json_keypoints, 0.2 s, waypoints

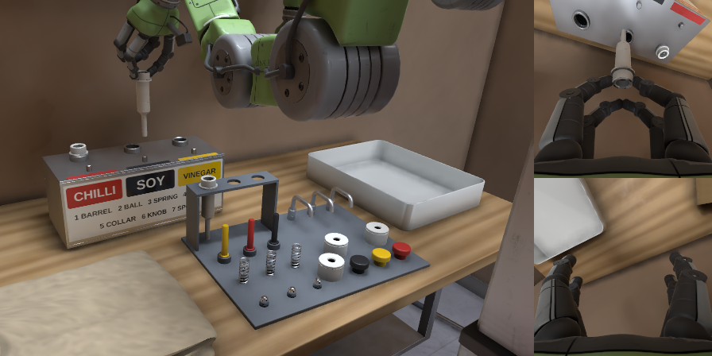R 718 -233 257, 0 0 -100, 39 92 0, 126, tips 18 -74 147, 18 74 147, -18 74 147, -18 -74 147. L 664 195 326, 49 16 -86, -31 95 0, 22, tips 18 18 147, 18 -20 146, -18 -6 142, -18 5 142. Base. Camera -247 537 501, 74 -55 -39, -57 -82 6
{"right": {"points": [718.5, -233.3, 377.1, 690.2, -300.4, 256.9, 746.6, -165.6, 257.3], "thumb": [18.4, -73.8, 146.7], "index": [18.4, 73.6, 146.7], "middle": [-18.4, 73.6, 146.7], "ring": [-18.4, -73.7, 146.7]}, "left": {"points": [606.0, 175.6, 429.3, 657.7, 214.7, 326.1, 670.7, 174.8, 326.1], "thumb": [18.2, 18.1, 146.5], "index": [18.4, -19.8, 146.1], "middle": [-18.4, -5.7, 141.9], "ring": [-18.4, 5.5, 141.9]}, "base": [0.0, 0.0, 0.000]}

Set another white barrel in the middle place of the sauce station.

{"right": {"points": [718.0, -233.1, 377.2, 690.1, -300.5, 257.2, 746.3, -165.6, 257.2]}, "left": {"points": [629.5, 192.1, 414.7, 684.0, 225.3, 312.1, 692.9, 198.5, 312.1], "thumb": [18.3, -0.9, 138.7], "index": [18.4, 5.3, 135.2], "middle": [-18.4, 5.8, 136.4], "ring": [-18.4, -6.0, 136.3]}, "base": [0.5, 0.0, 0.000]}
